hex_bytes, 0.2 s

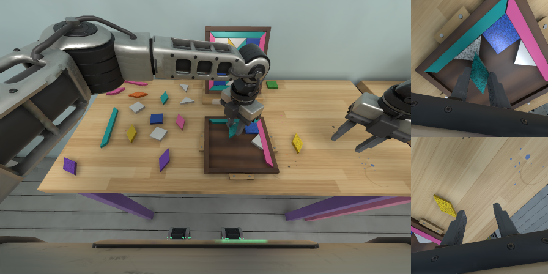R 380 331 217, 0 100 -1, 78 0 -63, 47. L 95 377 302, 0 100 -1, 60 -1 -80, 30. Base. Head 0 55. Camera 1284, 0 82 57, 100 0 0

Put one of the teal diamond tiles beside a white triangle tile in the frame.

8008008008008008009198E886B8267FA8066D2D5A800800800800800
